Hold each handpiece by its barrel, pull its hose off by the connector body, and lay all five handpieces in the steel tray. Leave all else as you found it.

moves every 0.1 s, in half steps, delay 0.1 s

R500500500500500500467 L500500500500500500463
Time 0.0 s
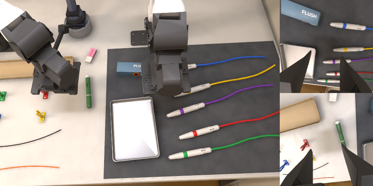C563 R438661353498600502600502502075 L513659348500600501600500501075

R501502496499496499500 L502502494501496501500
R506504490496490499500 L506504487502490504500
R512504481491482498500 L514506475505478507500
R517502469490474496500 L522504463505468510500
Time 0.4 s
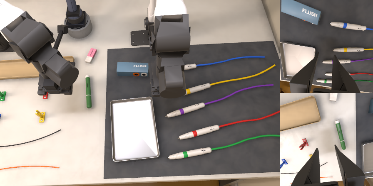C563 R439661352499600501600501506042 L514659347498600502600502505038

R521500465487466494500 L527506454505462510500
R523498465485462492500 L527506452503460511500
R523498465484462494500 L524506452503458511500
R523500465486464495500 L521504455505458512500
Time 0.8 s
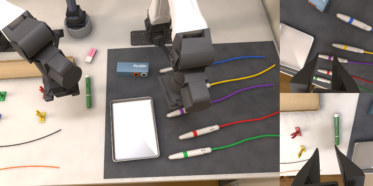C563 R442660346504600492596498528042 L519660339491600503595508530038

R522502463487464494500 L521506455505460512500
R522500463485462492500 L523510453505460512500
R523498465485462492500 L526512453505458512500
R522498463485464492500 L530512451505458512500
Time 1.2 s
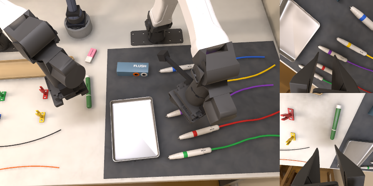C563 R445659340511598485586498551042 L523662330482598502583514554038

R525500466487464491500 L528512450506458511500
R525500469487464491500 L525512450506460511500
R525500466487464491500 L524512452505458512500
R523500465487464491500 L523510453505458512500
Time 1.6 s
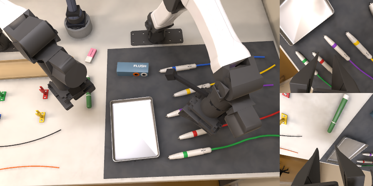C563 R449658334521596480572499570042 L528664321476597499565517574038

R522500463485464492500 L524508455505458512500
R525500463485464492500 L523508453505460512500
R525500463485464492500 L526510453506460514500
R523502465488464492500 L528512453508460512500
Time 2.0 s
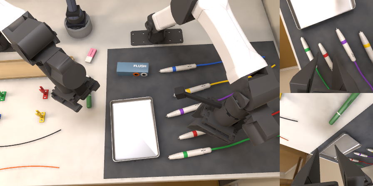C563 R453657327531592477553504585042 L533665312469595494541519589038

R522502466488462492500 L530516454508458512500
R522502466487462491500 L528518453508458512500
R523500465485464492500 L527522454509460514500
R521502465485464492500 L524526455509460514500
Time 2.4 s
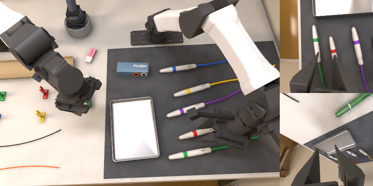C563 R457656321541588478530510595042 L538667303465593489514517597038

R519504466487464494500 L523526459511462512500
R521504468488466492500 L521524465511468512500
R520506472490470494500 L518518473508476509500
R517504475491474495500 L513514482505484507500
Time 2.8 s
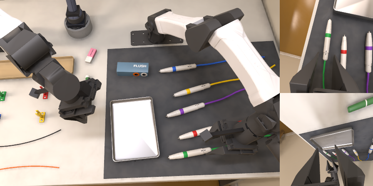C563 R460656315550584481506518598042 L543671295461591485489511599038

R514502478491478495500 L508510491504490504500
R512500481493482493500
R510502485496486496500 L501506499
R506506490499492499500
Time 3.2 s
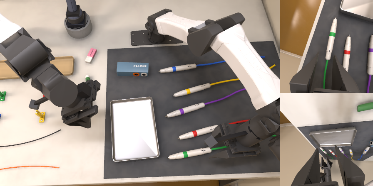C563 R462655313555582483496523597042 L543672294461591485486510598038

hold
R503506497500498500500
hold
R501506496
hold
L503510500
L501514501499498501500
L502522504497500500500
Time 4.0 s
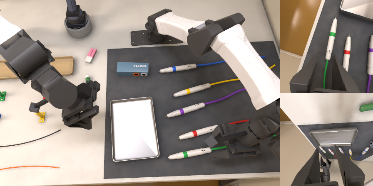C563 R463655312555582483493524597042 L543672294461591485486510598038

L501532508
L501528508499500499500
L502522504
L503514503496500496500
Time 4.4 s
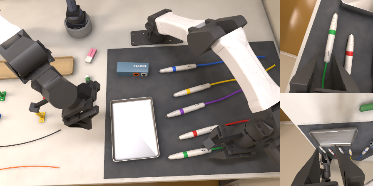C563 R463655312555582483494524597042 L543679295460591486486509599038

L504504501
L504500501
L504500501
hold
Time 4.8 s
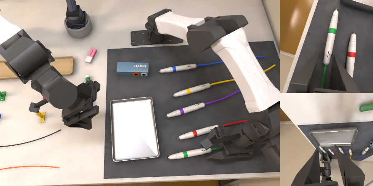C563 R463655312555582483494524597042 L543682295461591485486511598038

hold
L504498501497500497462
hold
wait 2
R504502498500498497500 L504494498
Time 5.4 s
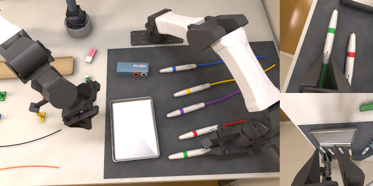C563 R463655312555582483494524597042 L543682295461591484486511598016

R516492503497498495500 L498476496
R529480510492498491500 L494452495494500498500
R543464514486500482500 L486418498493500496500
R561452522480500477500 L475390504490500494500
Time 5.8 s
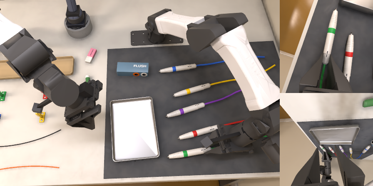C563 R466654312559579482494527596042 L542679296460590485486510598016

R572444524479498473500 L464378519489502488500
R578440524477496472500 L461384538491502484500
R575442524478498470500 L458400559495502482500
R575444524478498470500 L459414570499500480500
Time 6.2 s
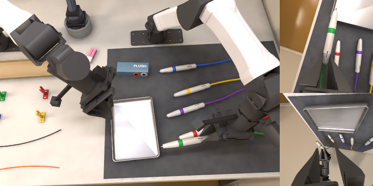C563 R480646317571565473498540592042 L536659300468593480488517598016

R574454523481498473500 L456420573500500479500
R574462523482498476500 L458422572499502480500
R569468519483498477500 L462428567497502482500
R563480513486498482500 L472440558498500485500
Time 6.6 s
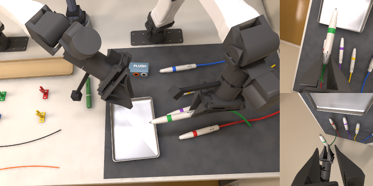C563 R494638321581548467504551586042 L529645313481596480492519598016

R547496510491498489500 L480456541499500489500
R533506505497500495500 L486472525498500493500
L491484513
R511504499499500499500
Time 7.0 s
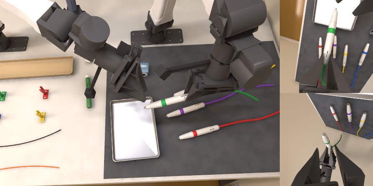C563 R502635323585540466507556583042 L526638320488597480494519598016

hold
hold
hold
hold
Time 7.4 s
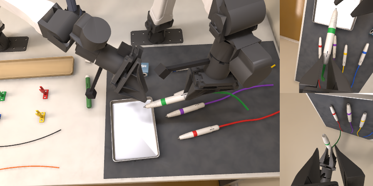C563 R502635323585540466507556583042 L526638320488597480494520598016

hold
hold
hold
hold
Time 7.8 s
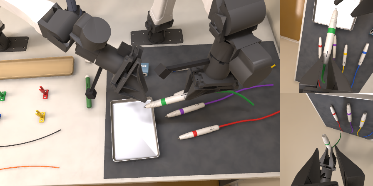C563 R502635323585540466507556583042 L526638320488597480494520598016

hold
hold
hold
hold
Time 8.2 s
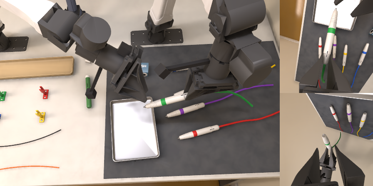C563 R502635323585540466507556583042 L526638320488597480494520598016

hold
hold
hold
hold
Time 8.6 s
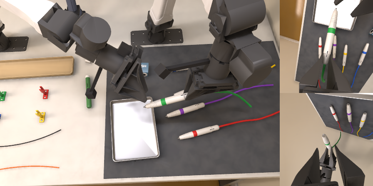C563 R502635323585540466507556583042 L526638320488597480494520598016

hold
hold
hold
R517506496
R528512493500500500500
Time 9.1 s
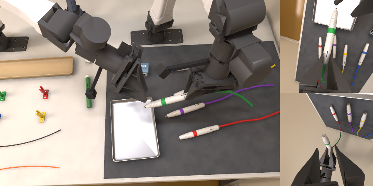C563 R502635323585540466507556583042 L526638320488597480494520598016

R545518489500498500500
R556524485499498501500
R554524487499498501500
R543524490
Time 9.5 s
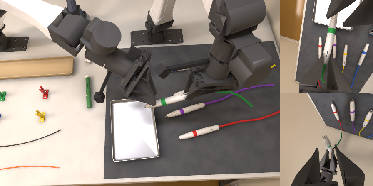C563 R509637320586539466507556582042 L526638320488597480494520598016

R528520495500498503500
R517518499
R508518499
R506516500
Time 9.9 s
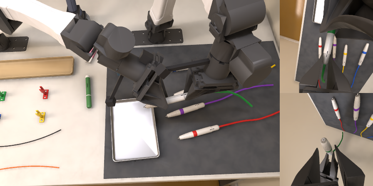C563 R515638319586538467507557582042 L526638320488597480494520598016

hold
hold
R503514503500498503460
R503514503500498503460
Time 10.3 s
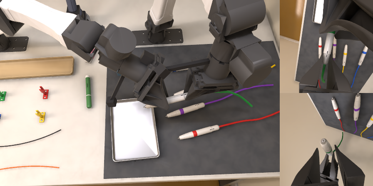C563 R515638319586538467507557582042 L526638320488597480494520598016

R503516503500500503464
hold
hold
hold
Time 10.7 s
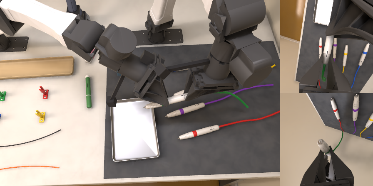C563 R515638319586539467506557582017 L526638320488597479494520598016

L496492504500500500510
hold
hold
hold
